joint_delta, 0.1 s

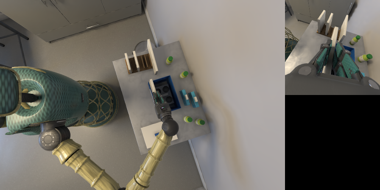R joints 91 51 100 106 133 63 -51, 686 -51 223, -15 78 -61, 98 19 -1, 15. Torso joints 542. Base. Camera 599 -111 1154, 0 8 -100, 99 -12 -1

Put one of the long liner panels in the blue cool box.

R493501496503496494495485 B500500500
